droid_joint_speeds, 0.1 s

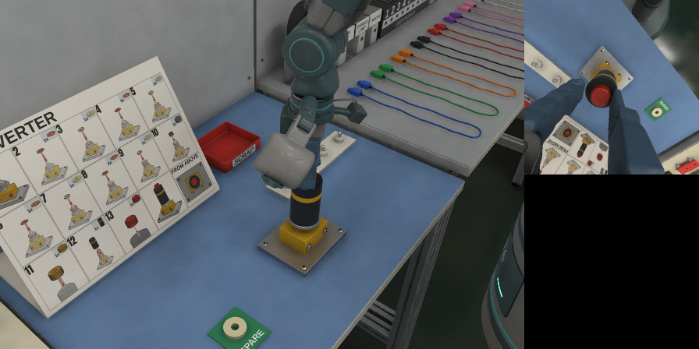R joints 5 37 119 -1 24 -13, 497 -41 169, 0 -1 -100, -15 99 -1, 44. Torso joints 337. Base. Camera 334 632 748, 26 -73 -64, -94 -34 1

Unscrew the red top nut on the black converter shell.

[0.01, 0.04, -0.12, 0.01, 0.08, 2.24, 0.52, 0.000, 0.000, 0.000, 0.00]
